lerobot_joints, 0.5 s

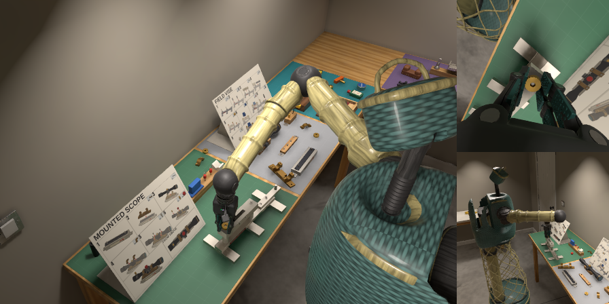R joints 97 41 61 126 80 68 160, 555 -99 135, 0 0 -100, 96 27 0, 25. Torso joints 835. Base. Camera 46 705 1347, 39 -63 -66, -85 -53 1
{"j1.pos": 97.2, "j2.pos": 40.6, "j3.pos": 61.5, "j4.pos": 125.6, "j5.pos": 80.2, "j6.pos": 67.7, "j7.pos": 159.9, "grip.pos": 23, "t1.pos": 835.3, "forward.pos": 0.0, "left.pos": 0.0, "turn_left.pos": 0.0}

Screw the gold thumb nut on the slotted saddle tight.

{"j1.pos": 97.3, "j2.pos": 40.5, "j3.pos": 61.5, "j4.pos": 125.8, "j5.pos": 79.8, "j6.pos": 67.9, "j7.pos": 162.7, "grip.pos": 33, "t1.pos": 835.4, "forward.pos": 0.0, "left.pos": 0.0, "turn_left.pos": 0.0}
